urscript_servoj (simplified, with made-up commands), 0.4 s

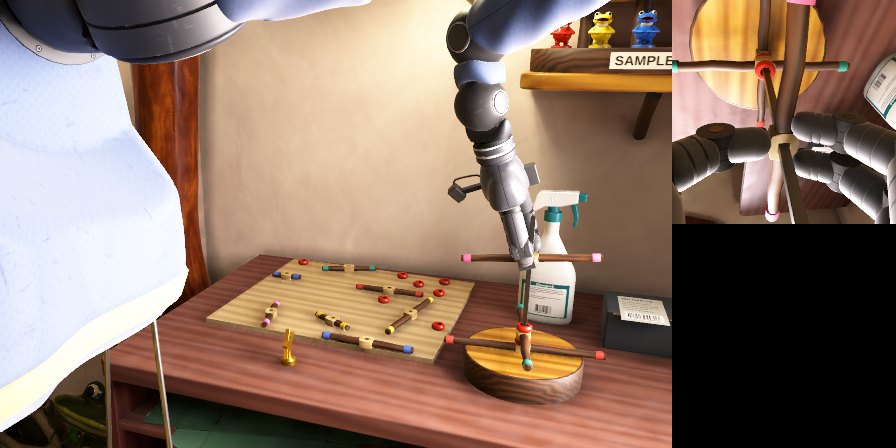R joints 116 58 -132 125 -75 -21 142, 650 -460 209, 26 -28 -93, 95 23 20, 14, tips 0 -21 159, 15 14 159, -15 17 161. Torso joints 772. Base. Camera -332 -591 524, 87 42 -27, 43 -90 0
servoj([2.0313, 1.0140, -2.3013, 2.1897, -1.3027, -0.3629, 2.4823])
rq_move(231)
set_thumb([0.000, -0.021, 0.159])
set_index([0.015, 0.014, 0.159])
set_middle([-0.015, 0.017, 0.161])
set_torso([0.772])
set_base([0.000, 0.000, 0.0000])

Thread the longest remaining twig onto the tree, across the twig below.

servoj([1.9010, 0.9046, -2.3550, 2.1584, -1.2949, -0.5299, 2.5970])
rq_move(255)
set_thumb([0.000, -0.018, 0.157])
set_index([0.015, 0.014, 0.160])
set_middle([-0.015, 0.012, 0.158])
set_base([0.000, 0.000, -0.0010])
